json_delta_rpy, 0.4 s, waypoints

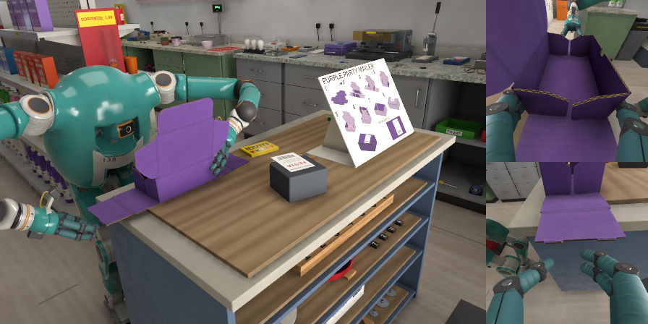R 504 -269 -13, -4 82 -57, 100 4 -1, 40, tips 0 -29 145, 12 28 146, -12 28 147. L 514 100 49, 2 -86 -51, -100 -3 0, 126, tips 0 78 144, 12 -69 148, -12 -68 147. Base. Camera 1403 -489 513, -69 59 -41, 67 74 -5

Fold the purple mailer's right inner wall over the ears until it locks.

{"right": {"position": {"x": -0.5, "y": 35.2, "z": 5.2}, "rotation": {"roll": -0.2, "pitch": 0.3, "yaw": -0.1}, "grip": 0.32, "thumb": {"thumb_x": 0.0, "thumb_y": 0.1, "thumb_z": -0.1}, "index": {"index_x": 0.0, "index_y": 0.1, "index_z": -0.1}, "middle": {"middle_x": 0.0, "middle_y": 0.4, "middle_z": -0.4}}, "left": {"position": {"x": 0.2, "y": -1.8, "z": -12.9}, "rotation": {"roll": 0.8, "pitch": 0.1, "yaw": 0.6}, "grip": 0.91, "thumb": {"thumb_x": 0.0, "thumb_y": -36.0, "thumb_z": 8.6}, "index": {"index_x": 0.0, "index_y": 16.0, "index_z": 4.2}, "middle": {"middle_x": 0.0, "middle_y": 28.0, "middle_z": 3.4}}, "base": {"forward": 0.1, "left": -0.1, "turn_left": 0.0}}
